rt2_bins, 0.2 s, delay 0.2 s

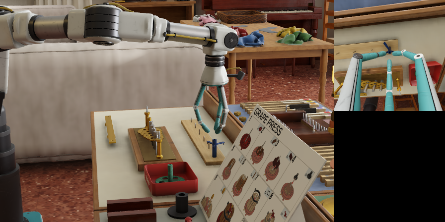R 678 -402 106, -1 0 -100, -69 -72 1, 23, tips 0 -18 200, 15 9 199, -15 9 200. Camera 85 -1965 616, 26 93 -26, 96 -28 -2

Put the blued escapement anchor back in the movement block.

0 128 128 128 128 128 128 222 128 128 128 128 128 128 128 128 128
